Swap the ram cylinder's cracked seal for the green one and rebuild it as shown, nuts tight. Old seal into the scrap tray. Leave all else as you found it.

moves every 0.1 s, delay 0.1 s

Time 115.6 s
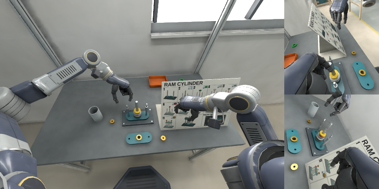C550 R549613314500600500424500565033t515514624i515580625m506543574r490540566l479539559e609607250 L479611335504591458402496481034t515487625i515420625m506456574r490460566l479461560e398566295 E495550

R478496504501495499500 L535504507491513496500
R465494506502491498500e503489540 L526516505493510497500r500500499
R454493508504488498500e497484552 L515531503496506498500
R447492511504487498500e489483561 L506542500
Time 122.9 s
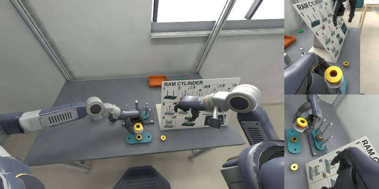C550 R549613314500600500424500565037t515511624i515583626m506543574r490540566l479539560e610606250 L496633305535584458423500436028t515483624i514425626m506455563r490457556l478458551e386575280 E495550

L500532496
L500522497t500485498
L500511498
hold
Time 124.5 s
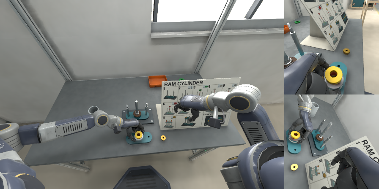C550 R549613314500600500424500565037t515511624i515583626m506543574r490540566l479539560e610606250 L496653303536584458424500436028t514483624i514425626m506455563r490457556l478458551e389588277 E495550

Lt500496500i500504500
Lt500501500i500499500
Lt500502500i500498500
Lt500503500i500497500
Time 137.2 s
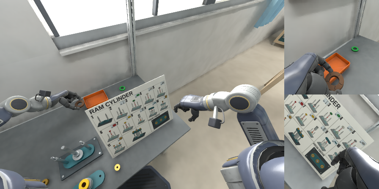C550 R549613314500600500424500565037t515511624i515583626m506543574r490540566l479539560e610606250 L411622337554584509517500401029t515484625i515425625m506455563r490458556l478458551e372561231 E495550

L488500486500498500500 B505495489
L490499488500498500500 B504496491
L491499491500498500500 B503497492
L493499492e501497491 B503497493
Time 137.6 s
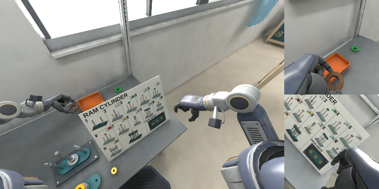C550 R549613314500600500424500565037t515511624i515583626m506543574r490540566l479539560e609606251 L407622332553584511519500402029t515484625i515425625m506455563r490458556l478458551e373563226 E495550

L495499493e501498494 B503498495
L496500495500499500500 B502499497
hold
hold
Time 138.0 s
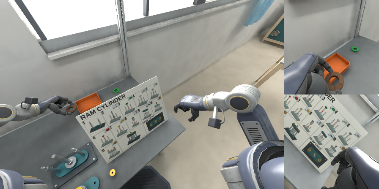C550 R549613314500600500424500565037t515511624i515583626m506543574r490540566l479539560e610606250 L405623330553584512521500402029t515484625i515425625m506455563r490458556l478458551e374563223 E495550

hold
hold
hold
L503503509500504502500
L505506520500508503500
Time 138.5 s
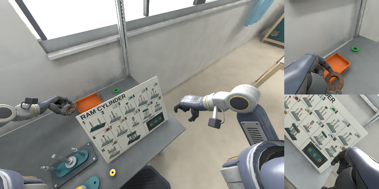C550 R549613314500600500424500565037t515511624i515583626m506543574r490540566l479539560e610606251 L405622330553584512521500402029t515484625i515425625m506455563r490458556l478458551e374562223 E495550

L507510531500512505500
L509513539500515507500e498512551
L511514543500517508500e502510557
L511516544500517508500e508512558
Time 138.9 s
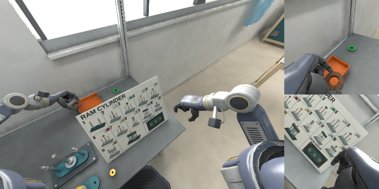C550 R549613315500600500424500565037t515511624i515583626m506543574r490540566l479539560e610606251 L407627343548588502503501400029t515484625i515425625m506455563r490458556l478458551e373568240 E495550

L510520540501515507500e513516554
L508526532501512506500
L505532520500508504500
L502535509500504502500
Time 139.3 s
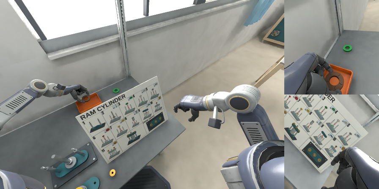C550 R549613314500600500424500565037t515511624i515583626m506543574r490540566l479539560e610606250 L411639361538592492478500402029t515484625i515425625m506455563r490458556l478458551e379577266 E495550

L501533502501501501500e509519508
L500529500e508516505
L500522499e507513503
L500514499t501493499i501507499r500499500e504508502
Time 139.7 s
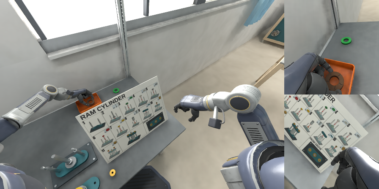C550 R549613314500600500424500565037t515511624i515583626m506543574r490540566l479539560e610606250 L412652363537593491476500403029t515484625i515425625m506455563r490458556l478458551e383583268 E495550

L500507499t500498500i500502500
Lt500501500i500499500r500501500
Lt500502500i500498500r500501500
Lt500503500i500497500
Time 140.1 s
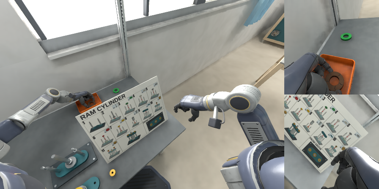C550 R549613314500600500424500565037t515511624i515583626m506543574r490540566l479539560e610606250 L412656363537593491476500403031t515485625i515424625m506455563r490458556l478458551e384585268 E495550

Lt500504500i500496500
Lt500502500m500501503r500501502l500501501
Lm500501506r500501504l501503503
L501497499t500499500i500499500m500500506l500501504
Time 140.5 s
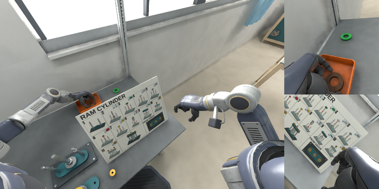C550 R549613314500600500424500565037t515511624i515583626m506543574r490540566l479539560e610606250 L412656363536593491476500403036t515489625i515420625m506456564r490459557l478458551e383585268 E495550

L501486499m500500506r500500506l500501503
L501474500m500500505l500499504
L503463502500499500500r500500504
L508460506500498499500m500500502l500500502e494476503
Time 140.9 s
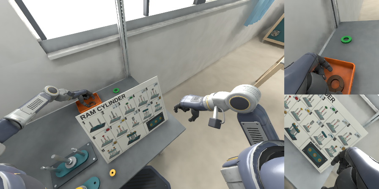C550 R549613314500600500424500565037t515511624i515583626m506543574r490540566l479539560e610606250 L412650363536593491476500403035t515488625i515419625m506456572r490460563l478460556e382582268 E495550

L521472518500494497500r500500502l500500501e502483516
L534488529500491495500e510492525
L541499534500490494500l501500501e516499531
L541503536500489493500e520501532
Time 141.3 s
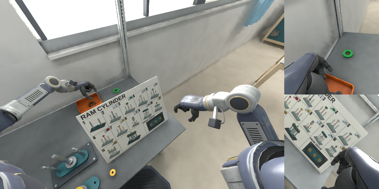C550 R549613314500600500424500565037t515511624i515583626m506543574r490540566l479539560e610606250 L421638371541591494484501401035t515488625i515419625m506456574r490460566l478460558e382575274 E495550

L541505535500488493500
L540505534500488494500l500501501
L538509532500489495500
L533514528500491495500
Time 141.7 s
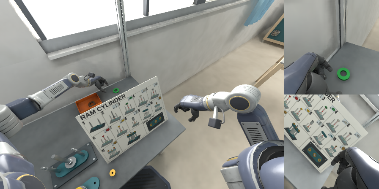C550 R549613314500600500424500565037t515511624i515583626m506543574r490540566l479539560e610606250 L441640389551586502503500400035t515488625i515419625m506456574r490460566l479460559e396576291 E495550

L520520517500494497500
L507521506e515513507
L501513500501499500500e507507502
hold
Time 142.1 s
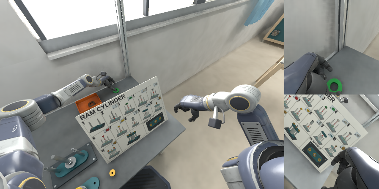C550 R549613314500600500424500565037t515511624i515583626m506543574r490540566l479539560e609606250 L449648395554584505510499401035t515488625i515419625m506456574r490460566l478461559e402581295 E495550

hold
hold
hold
hold
hold
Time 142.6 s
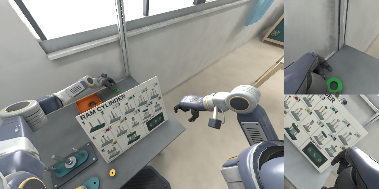C550 R549613314500600500424500565037t515511624i515583626m506543574r490540566l479539560e609607250 L449649395554584506511500401035t515488625i515419625m506456574r490460566l478461559e403582295 E495550

hold
L500498499
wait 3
L500507499
L499515499
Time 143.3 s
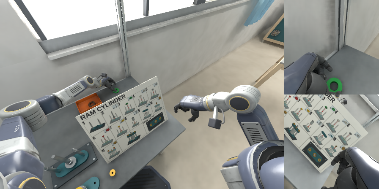C550 R549613314500600500424500565037t515511624i515583626m506543574r490540566l479539560e609607250 L449649395554584506511500401035t515488625i515419625m506456574r490460566l478461559e403582295 E495550

L500517498
L500515498
L500512499500499500500
L500508499
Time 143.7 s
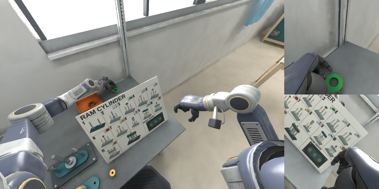C550 R549613314500600500424500565037t515511624i515583626m506543574r490540566l479539560e609607250 L449656395554584506510500401035t515488625i515419625m506456574r490460566l478461559e406587295 E495550

L500504499
Lt499500500
Li500499500
Lt499496500i500504500
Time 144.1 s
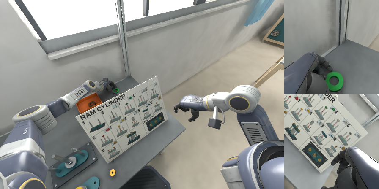C550 R549613314500600500424500565037t515511624i515583626m506543574r490540566l479539560e609607250 L449658396554584506511500401035t516488625i515419625m506456574r490460566l478461559e407589295 E495550

Lt499488500i500512500
hold
Lt499494500i500501500
Lt499497499i500504499m500500499r500500499l501500499
Li500505499m500500497r500500497l501500497
Lt499495499i500508499
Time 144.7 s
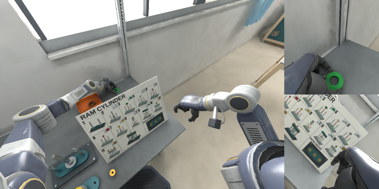C550 R549613314500600500424500565037t515511624i515583626m506543574r490540566l479539560e609607250 L449658396554584506511500401028t516483625i515424626m506456573r490460566l479461559e407589295 E495550

Lm500500497r500500497l500500497
L500501498m500500497r500500497
hold
L500500498i501506499m500500498r500499498l500499499
L500497498
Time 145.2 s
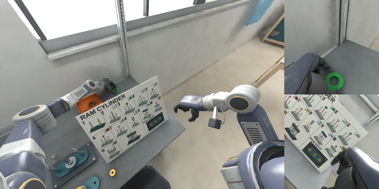C550 R549613314500600500424500565037t515511624i515583626m506543574r490540566l479539560e609607250 L449658396554584506511500401028t516484625i515425625m506456569r490460561l479461555e407589295 E495550

L500493498
L500487498
L500482498
L500481499
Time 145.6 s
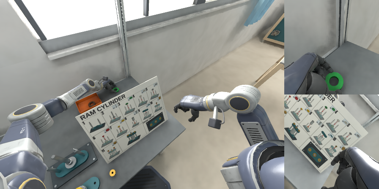C550 R549613314500600500424500565037t515511624i515583626m506543574r490540566l479539560e609606250 L449654395554584506511500401028t515484625i515425625m506456568r490459560l478460555e405586294 E495550

L500484499e495487502
L500490499
hold
hold
